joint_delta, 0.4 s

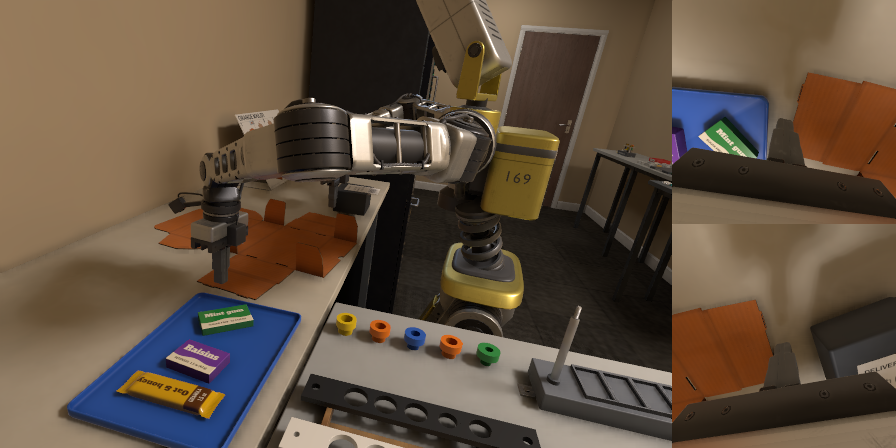R joints 99 49 -116 106 -91 72 -123, 425 -229 902, 0 -4 -100, -1 -100 4, 0. L joints 101 64 -119 101 -90 72 -145, 429 347 901, 0 3 -100, -1 -100 -3, 0. Torso joints 431. Base. Camera 7 909 1277, 31 -89 -34, -93 -36 9

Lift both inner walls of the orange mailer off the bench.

R499501499499498500498500 L500503499502496501500501 B500500500
